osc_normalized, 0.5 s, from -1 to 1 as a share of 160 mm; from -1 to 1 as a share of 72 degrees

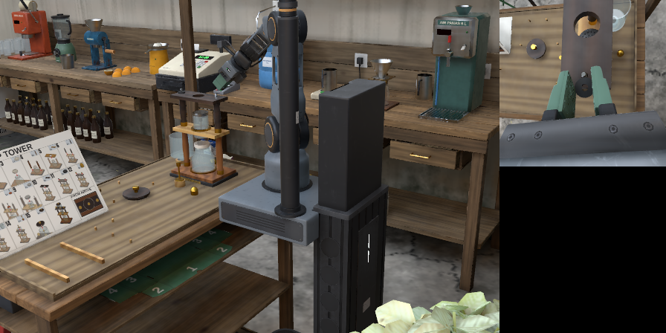R 440 -158 382, 71 12 -69, 15 -99 -1, 23. Base. Camera -904 1451 833, 57 -75 -34, -80 -60 -4

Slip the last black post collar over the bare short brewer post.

[0.108, 0.028, -0.040, -0.001, -0.017, 0.000, 0.61, 0.000, 0.000, 0.000]
